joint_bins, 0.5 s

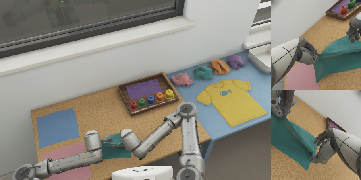R joints 77 47 -80 143 47 -104 119, 511 -77 61, 2 0 -100, 98 -18 2, 52, tips 13 17 134, 25 85 135, 7 85 136, -12 85 131. L joints 67 48 -62 137 48 -101 92, 546 83 95, -2 0 -100, -100 4 2, 0, tips 20 -58 130, 24 -74 134, 7 -69 134, -11 -70 131. Torso joints 560. Base. Camera -232 134 1338, 64 -24 -73, -37 -93 -2

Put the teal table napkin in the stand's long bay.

124 126 121 126 119 130 130 127 128 128 128 128 128 128 128 128 128 128 128 128 130 128 129 128 131 127 128 0 128 128 128 128 128 128 128 128 128 128 128 128 125 128 128 128
